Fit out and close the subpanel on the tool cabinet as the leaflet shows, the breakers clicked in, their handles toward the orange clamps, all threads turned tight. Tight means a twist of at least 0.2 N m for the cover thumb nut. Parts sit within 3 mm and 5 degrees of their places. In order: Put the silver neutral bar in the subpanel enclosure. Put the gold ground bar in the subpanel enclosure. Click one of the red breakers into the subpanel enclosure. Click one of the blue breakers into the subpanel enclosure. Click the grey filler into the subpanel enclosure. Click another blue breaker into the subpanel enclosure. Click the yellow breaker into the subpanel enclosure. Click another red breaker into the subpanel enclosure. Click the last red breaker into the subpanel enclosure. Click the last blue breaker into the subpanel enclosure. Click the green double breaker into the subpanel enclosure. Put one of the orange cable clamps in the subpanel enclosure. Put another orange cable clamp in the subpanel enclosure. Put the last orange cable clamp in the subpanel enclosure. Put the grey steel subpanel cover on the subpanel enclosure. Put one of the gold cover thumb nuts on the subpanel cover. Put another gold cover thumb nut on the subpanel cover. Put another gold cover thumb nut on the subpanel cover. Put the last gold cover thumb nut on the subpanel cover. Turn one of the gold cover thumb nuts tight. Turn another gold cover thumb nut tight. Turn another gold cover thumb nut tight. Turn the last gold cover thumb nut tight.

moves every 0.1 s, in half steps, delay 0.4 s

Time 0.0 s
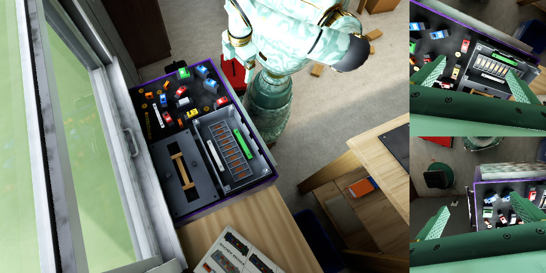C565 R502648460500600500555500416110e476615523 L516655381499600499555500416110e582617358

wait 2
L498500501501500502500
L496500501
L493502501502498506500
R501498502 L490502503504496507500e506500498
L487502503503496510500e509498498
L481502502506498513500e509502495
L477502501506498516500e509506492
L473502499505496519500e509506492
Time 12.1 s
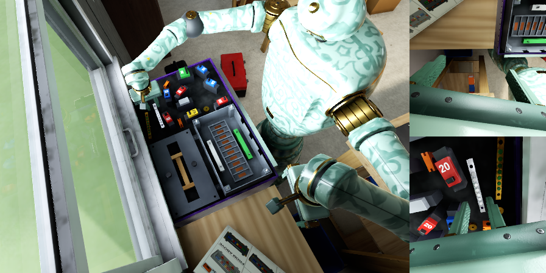C565 R429707379500600500408500462030e477651433 L545654273500600500484500599110e608631257

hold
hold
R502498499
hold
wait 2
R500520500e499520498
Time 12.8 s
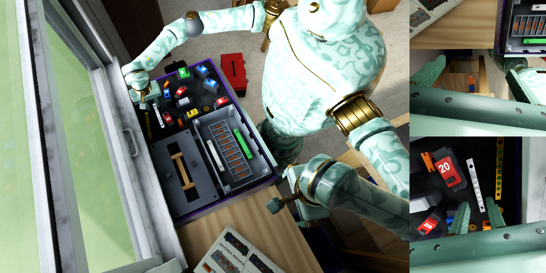C565 R429707379500600500408500462030e477651433 L545654273500600500484500599110e608631257

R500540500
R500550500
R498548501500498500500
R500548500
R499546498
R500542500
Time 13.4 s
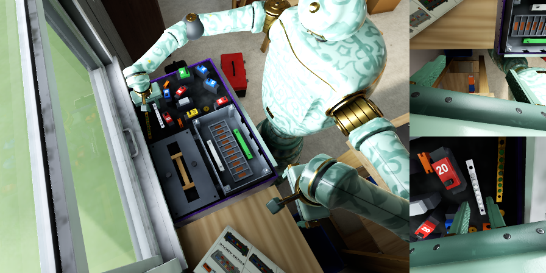C565 R429711378500600500408500462030e476655433 L545654273500600500484500599110e608631257

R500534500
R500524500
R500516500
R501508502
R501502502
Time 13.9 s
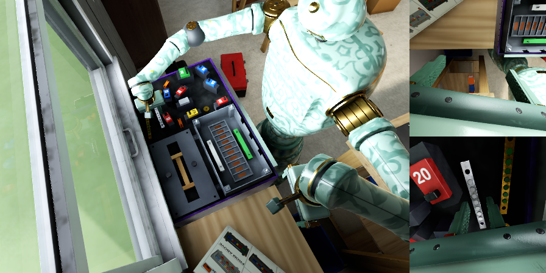C565 R428722378500600500408500461030e477661431 L545654273500600500484500599110e608631257

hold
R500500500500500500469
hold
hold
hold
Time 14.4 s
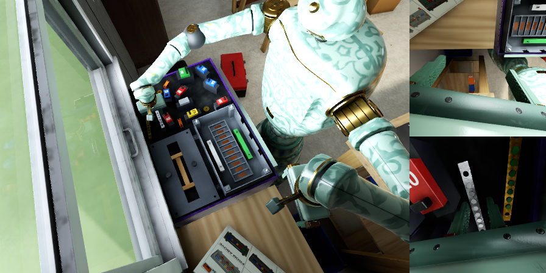C565 R428728378500600500408500461030e477664431 L545654273500600500484500599110e608631257

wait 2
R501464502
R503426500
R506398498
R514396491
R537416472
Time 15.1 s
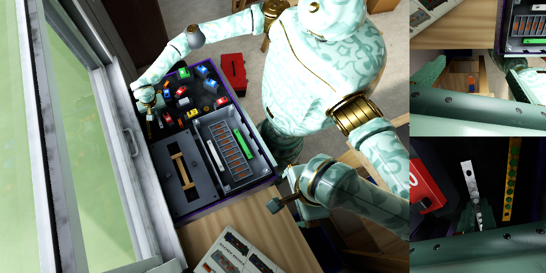C565 R428728378500600500408500461013e477664431 L545654273500600500484500599110e608631257

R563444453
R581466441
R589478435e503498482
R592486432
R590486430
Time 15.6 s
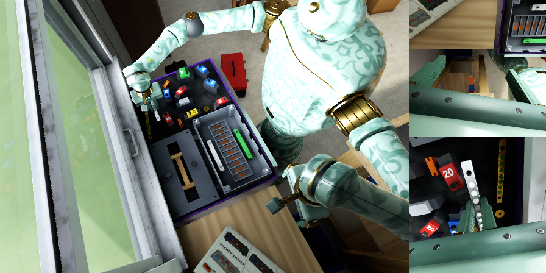C565 R430707377500600500408500461013e477651432 L545654273500600500484500599110e608631257

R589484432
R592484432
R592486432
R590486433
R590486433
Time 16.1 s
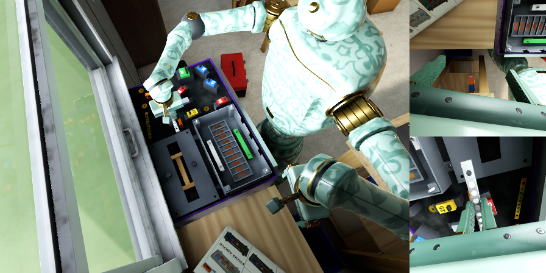C565 R455699358500600500408500461013e478649427 L545654273500600500484500599110e608631257

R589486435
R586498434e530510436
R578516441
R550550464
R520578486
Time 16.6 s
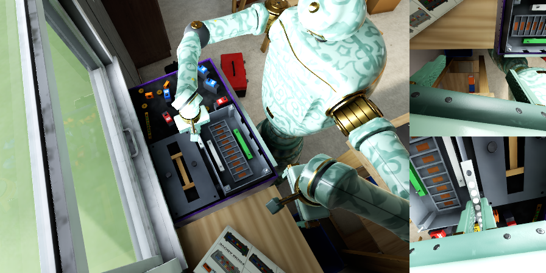C565 R479695340500600500408500461013e483647412 L545654273500600500484500599110e608631257

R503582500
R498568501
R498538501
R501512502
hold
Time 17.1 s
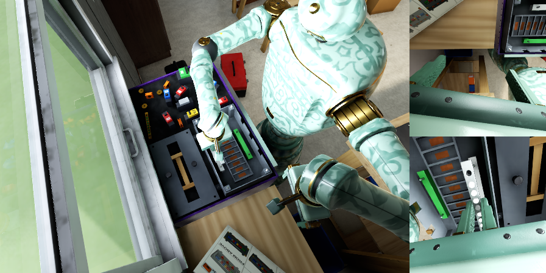C565 R495704328500600500408500461013e488653400 L545655273500600500484500599110e608631257

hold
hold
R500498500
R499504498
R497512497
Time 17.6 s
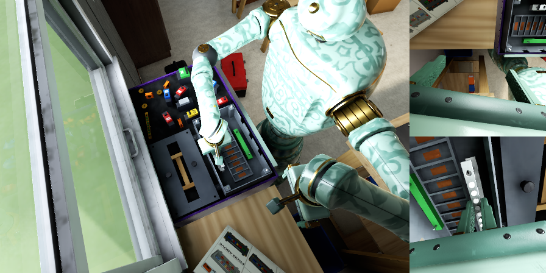C565 R495714328500600500408500461013e488659400 L545654273500600500484500599110e608631257

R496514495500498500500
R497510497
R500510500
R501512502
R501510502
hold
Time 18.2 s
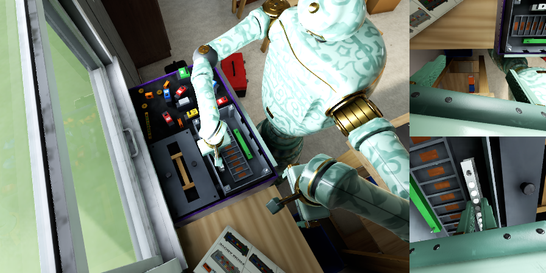C565 R494716327500600500408500460013e489660399 L545654273500600500484500599110e608631257

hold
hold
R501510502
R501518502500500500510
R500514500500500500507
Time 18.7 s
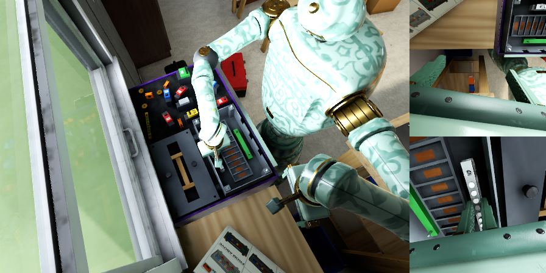C565 R494718327500600500408500460013e489662399 L545654273500600500484500599110e608631257

R500498500
R501466502
R501430502e497464503
R500404500
R494400505498500501505
R464428525498502504500
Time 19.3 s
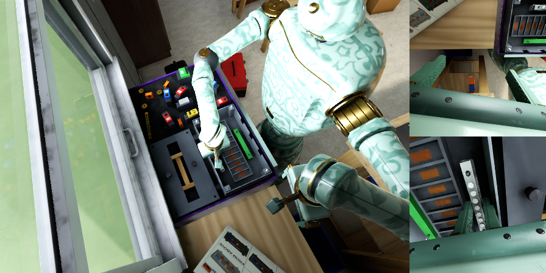C565 R494721327500600500408500460020e489663399 L545654273500600500484500599110e608631257

R429464546498506507500
R409490557498506507500
R405504561496506508500
R405510561498506510500
R405508561498508510500e479512559
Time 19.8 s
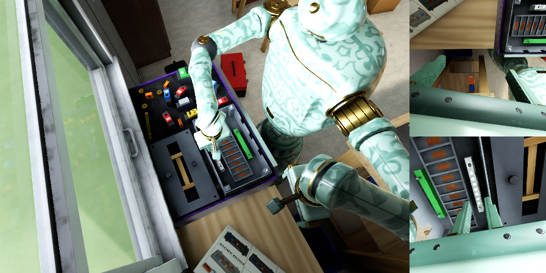C565 R491700329498600499408498460025e487650402 L546655273500600500484500599110e608631257

R405508561496508511500
R405510561496506511500
R408510561498506510500
R406506559498506510500
R405508561498506510500
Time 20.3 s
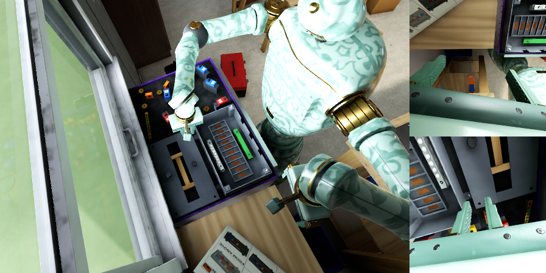C565 R466700345491600496406490466025e480650418 L545654273500600500484500599110e608631257

R406510559499506511500
R414522556499506511500
R426532548498506510500
R441538538498504507500
R455536530498504507500
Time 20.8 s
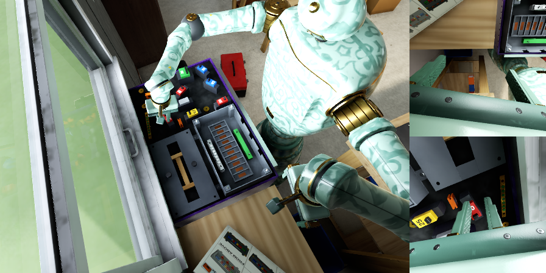C565 R440702361482598494406481472025e477652431 L545654273500600500484500599110e608631257

R476524515
hold
R502500499
hold
hold
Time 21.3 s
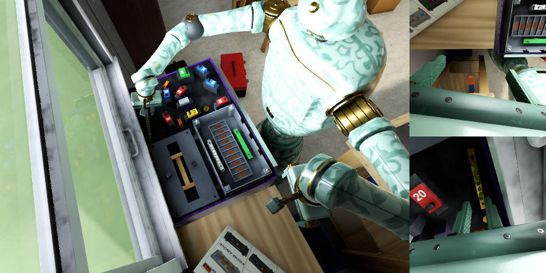C565 R421711372475597494406474477025e476657436 L545654273500600500484500599110e608631257

hold
R497516500
R492536499
R489544499
R489542499
R492538499
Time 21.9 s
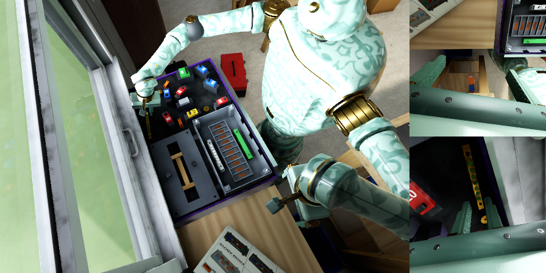C565 R420712373474596494406473477025e476658436 L545654273500600500484500599110e608631257

R492534499
R494524499
R496516498
R497508500
R500502500
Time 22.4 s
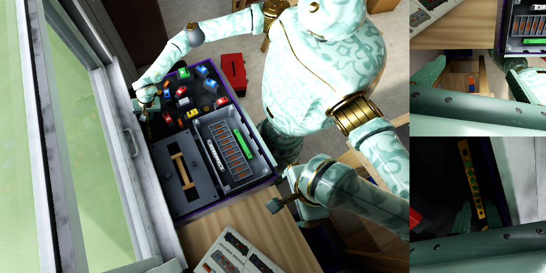C565 R418722373474596494406473477025e477664432 L545654273500600500484500599110e608631257

hold
R501500502500500500475
hold
hold
hold
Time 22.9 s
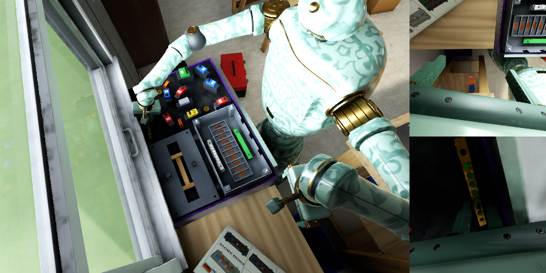C565 R417727372474596494406473477025e477666431 L545654273500600500484500599110e608631257

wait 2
R500494500
R501484502
R505468503
R511456504
R515444506
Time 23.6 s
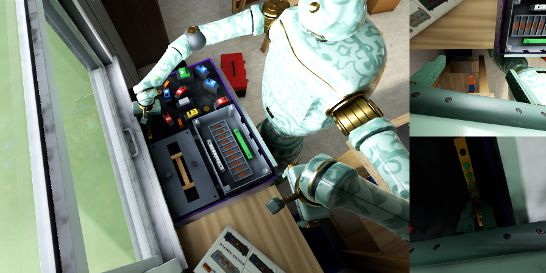C565 R417726372474596494406473477013e477666431 L545654273500600500484500599110e608631257

R521438506e496474524
R539440497500498497500
R561446486501496494500
R580448478502496493500
R594450472501496492500
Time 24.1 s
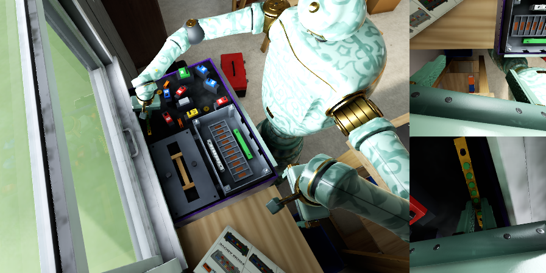C565 R419716373474596494407473477013e476661434 L545654273500600500484500599110e608631257

R604462469502496490500
R609478469502496490500
R611486468502494490500
R611486468502494490500
R614484468504494489500
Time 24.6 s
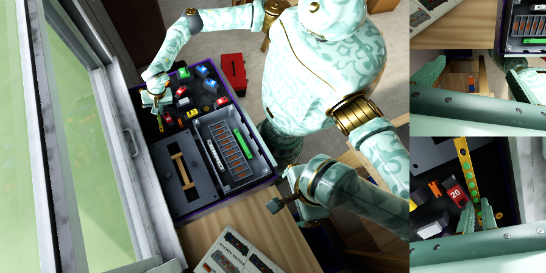C565 R438702368478597493406477474013e476653439 L545654273500600500484500599110e608631257

R615484467504494489500
R614486465502496490500e504502458
R613486467502496490500
R612486469504494492500
R612486469504494492500
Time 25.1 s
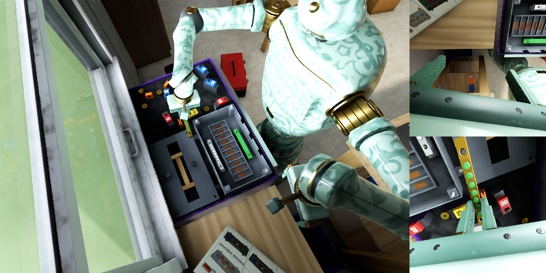C565 R464699361486599495406485469013e476650436 L545654273500600500484500599110e608631257

R614486468502494490500
R613488467502494490500
R608498468502496490500
R599514472504496492500e525526436
R564548483
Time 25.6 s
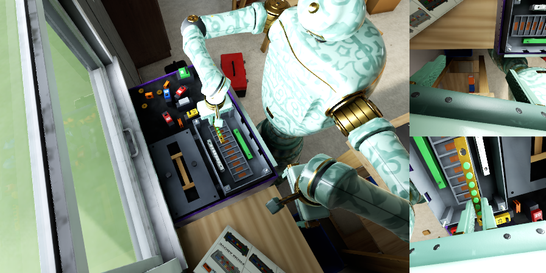C565 R497695352494600498407493464013e478649423 L545654273500600500484500599110e608631257

R525578492
R503582500
R500568503
R501538502
hold
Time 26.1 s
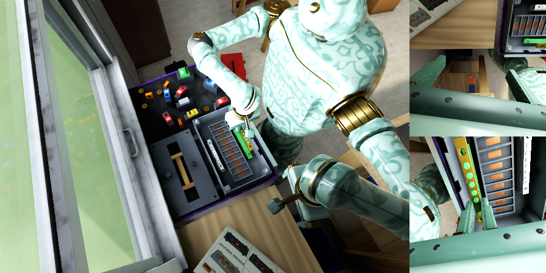C565 R520701345499600501408500461013e484653407 L546655273500600500484500599110e608631257

hold
hold
hold
hold
R504508502
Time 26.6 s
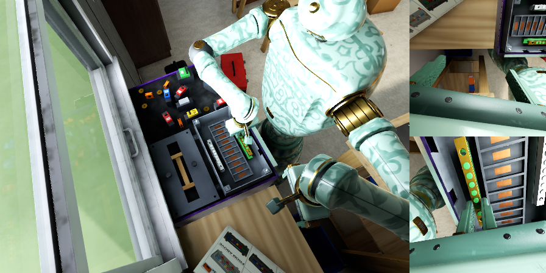C565 R520713345500600500408500461013e484662408 L545654273500600500484500599110e608631257

R507516502497498500500
R505514503
R503508503500500500500
R501508502
R500512500
R500508500
hold
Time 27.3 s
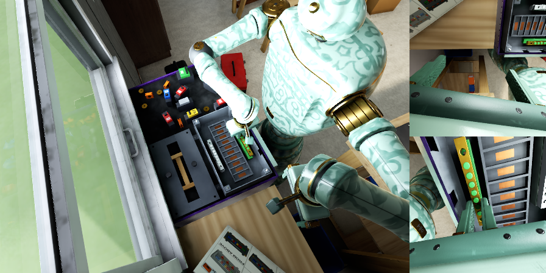C565 R520715346500600499408500460013e484664408 L545655273500600500484500599110e608631257

hold
R500510500
R500518500500500500510
R501514502500500500507
R501498502
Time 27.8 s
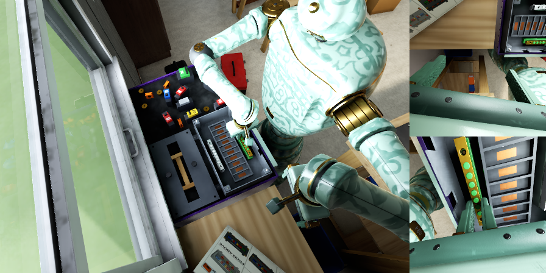C565 R520717346500600500408500460013e484665408 L545654273500600500484500599110e608631257

R501460502e499484498
R501422502
R499400506
R494398518500500500540
R478432555500498500540
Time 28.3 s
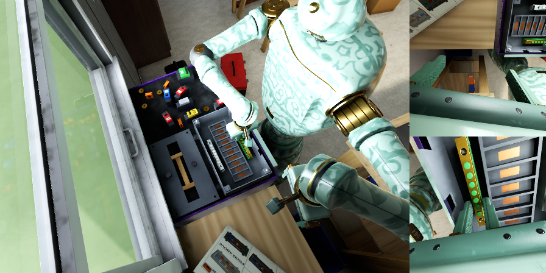C565 R520720346500600500408500460020e484667408 L545654273500600500484500599110e608631257

R462476589502496499537
R454502608502496499500e467510610
R452510612502496499500
R456514607502496499500
R461518597503496500500
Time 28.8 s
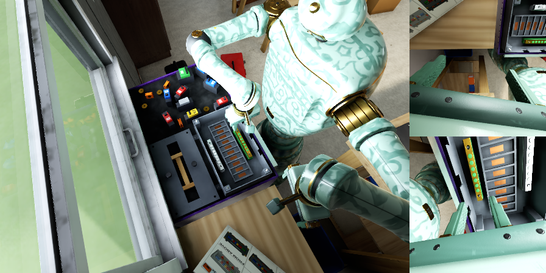C565 R518698351499600499408499460056e482653413 L546655273500600500484500599110e608631257

R467524582503496500500
R474524566
R485516538
hold
R501502502
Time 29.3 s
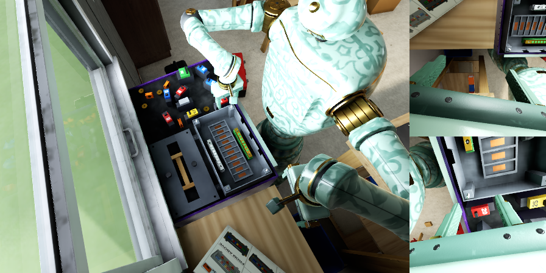C565 R506700378500600499410500456062e476655443 L545654273500600500484500599110e608631257

hold
R501502502
R501510502
R501524502500498500500
R501540502
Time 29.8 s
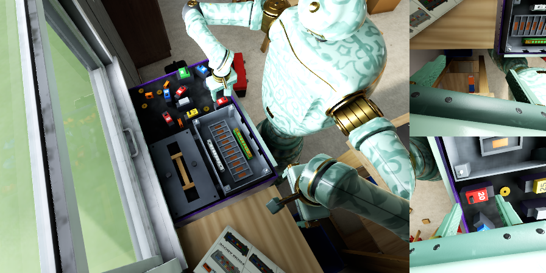C565 R503704387500600500411500455062e477656454 L545654273500600500484500599110e608631257

R501548502
R500538500
R500522500
R500508500
hold
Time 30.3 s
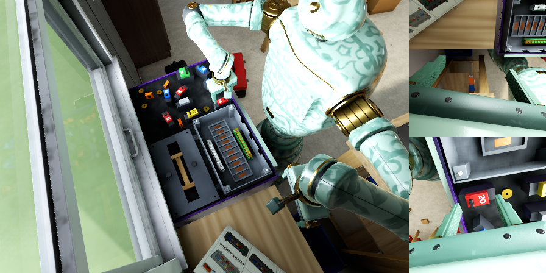C565 R503709387500600500411500455062e477659454 L545654273500600500484500599110e608631257

R501500502
R501500502500500500460
R500500500500500500460
R500500500500500500460
R500500500500500500490
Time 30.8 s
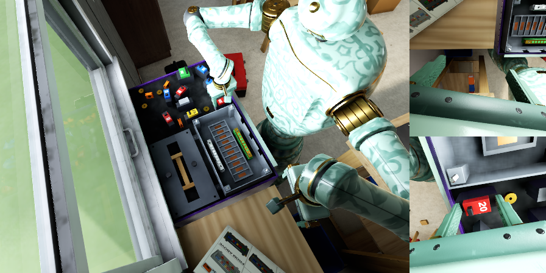C565 R503715387500600500411500455062e477663455 L545654273500600500484500599110e608631257

R501500502500500500490
R501500502500500500490
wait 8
R502464496e498488491
R502424490
R503396485
R502388477500502500500
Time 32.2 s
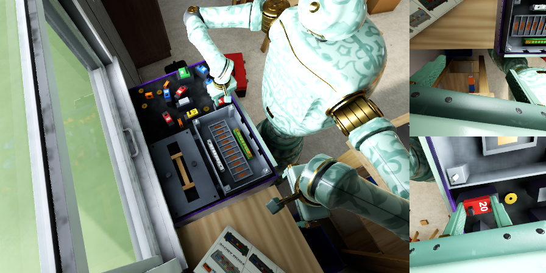C565 R503715387500600500411500455043e477663455 L545654273500600500484500599110e608631257

R503398456
R504418432500502500500
R504446408500504500500
R505468392498504501500
R505478384498504501500e519486391
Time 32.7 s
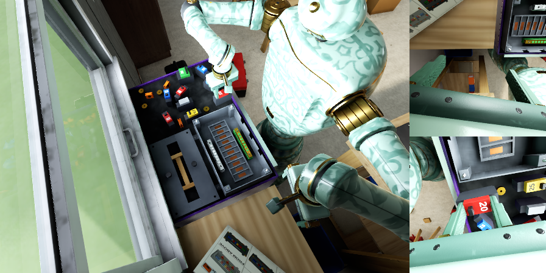C565 R503695384500600500411500455043e476652450 L545654273500600500484500599110e608631257

R505486387498504501500e526490396
R504514401498504501500
R502546421497504503500
R500576456
R499594486
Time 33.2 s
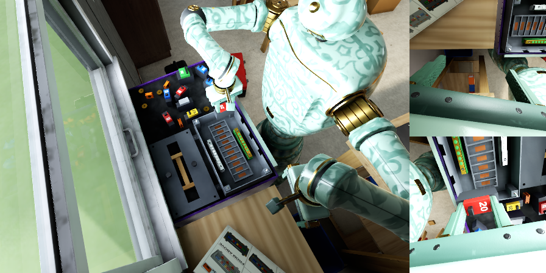C565 R504681356501600501409501459043e479641425 L545654273500600500484500599110e608631257

R500592500
R500574503
R501540502
R501514502
R501500502
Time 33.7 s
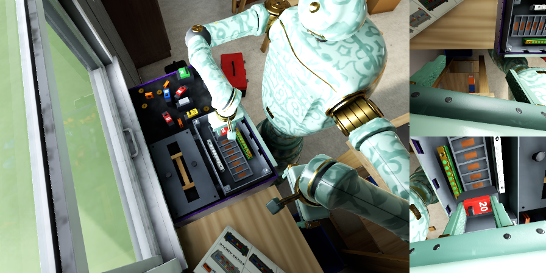C565 R505698343500600500408500460043e483648411 L545654273500600500484500599110e608631257

hold
hold
hold
R501504502
R501510502
R501510502
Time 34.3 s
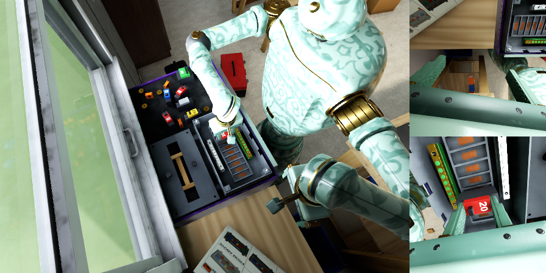C565 R505705343500600500408500460043e482655411 L545654273500600500484500599110e608631257

R500508500
R500510500
R500512500
R501514502
R501514502e500518503
hold
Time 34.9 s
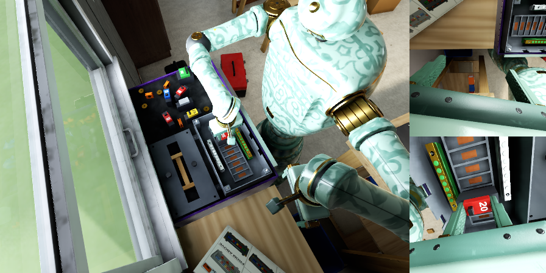C565 R505707343500600500408500460043e482656411 L545654273500600500484500599110e608631257

hold
hold
R500510500
R500516500
R500520500
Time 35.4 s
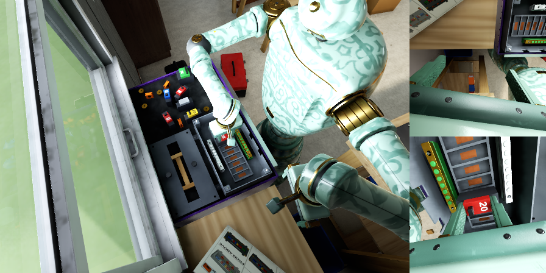C565 R505710343499600500408499460043e482659411 L545654273500600500484500599110e608631257

R500520500
R501508502
R501494502
R501492502
hold
hold
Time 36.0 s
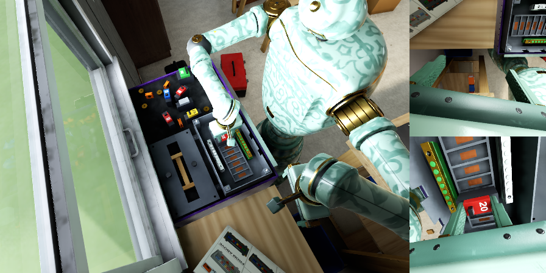C565 R505710343500600500408500460043e482659411 L546654273500600500484500599110e608631257

hold
R501492502500500500510
hold
R501494502
hold
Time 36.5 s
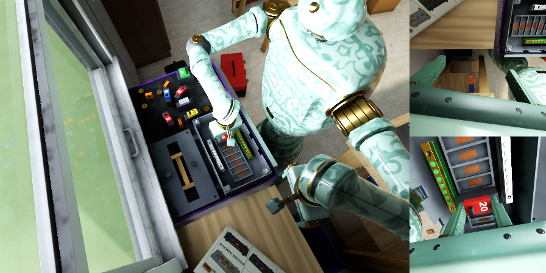C565 R505710343500600500408500460043e482659411 L545654273500600500484500599110e608631257

R500494500
R498464507500502500500
R498436520500508500509
R490448557500524500500
R482478598500538500500
